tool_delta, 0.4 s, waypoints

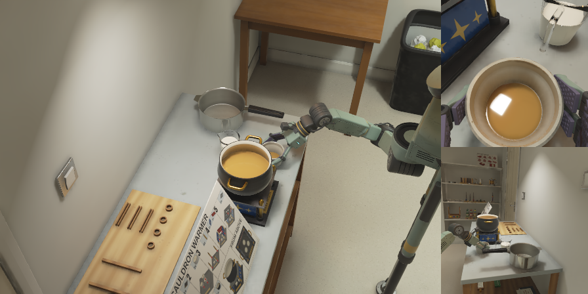R 182 1467 1374, -73 67 -16, -22 0 98, 91. Base. Camera 1506, 0 72 69, 100 1 0

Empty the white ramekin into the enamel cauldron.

R499500501500500500515 B500500500
